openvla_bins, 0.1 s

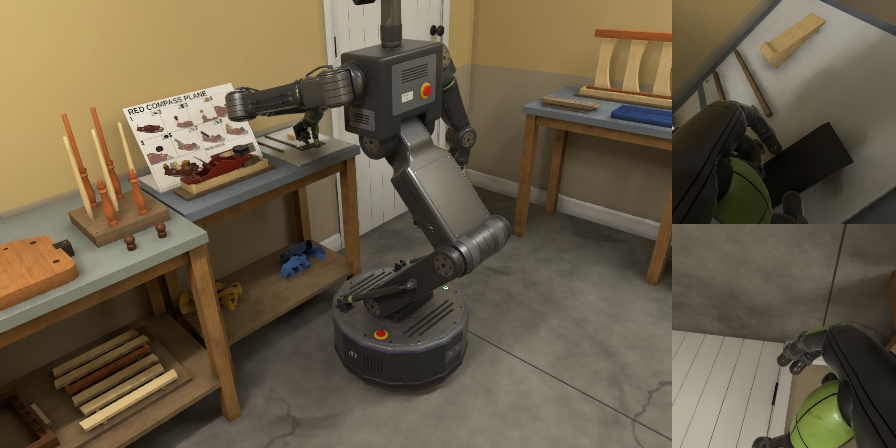R 371 -56 2170, -12 -50 86, -13 86 49, 70, tips 15 5 124, 24 89 125, 6 90 126, -10 40 66, -22 39 60. L -95 -291 1910, 7 88 48, 58 35 -73, 24, tips 17 -19 107, 17 -72 108, 6 -45 62, -10 -43 56, -22 -42 51. Base. Camera 1443, -7 -88 -48

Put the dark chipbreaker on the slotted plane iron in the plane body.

128 128 128 128 128 128 185 128 128 128 128 128 128 128 128 128 128 128 128 128 128 128 128 128 128 128 128 128 24 128 128 128 128 128 128 128 128 128 128 128 128 128 128 128 128 128 128
